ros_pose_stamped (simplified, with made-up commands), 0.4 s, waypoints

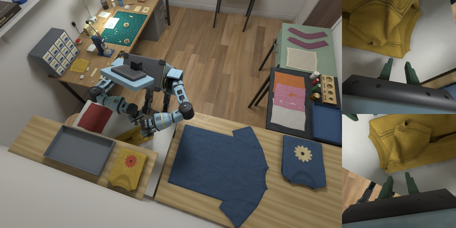R 435 34 89, 3 0 -100, 71 -70 2, 33. L 517 169 71, 0 -1 -100, -71 71 0, 33. Base. Camera 891 562 1382, -41 -20 -89, -30 95 -7
right_pose: {position: {x: 0.4353, y: 0.0344, z: 0.0888}, orientation: {x: 0.923, y: 0.385, z: 0.014, w: 0.004}}
right_gripper: {position: 0.0331}
left_pose: {position: {x: 0.5169, y: 0.1687, z: 0.0706}, orientation: {x: 0.384, y: -0.923, z: 0.003, w: 0.004}}
left_gripper: {position: 0.0330}
base: {forward: 0.0000, left: 0.0000, turn_left: 0.000}

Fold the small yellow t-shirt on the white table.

right_pose: {position: {x: 0.4161, y: 0.0572, z: 0.0731}, orientation: {x: 0.923, y: 0.385, z: -0.003, w: -0.004}}
left_pose: {position: {x: 0.5169, y: 0.1651, z: 0.0615}, orientation: {x: 0.383, y: -0.924, z: 0.003, w: 0.003}}
base: {forward: 0.0000, left: 0.0001, turn_left: 0.000}
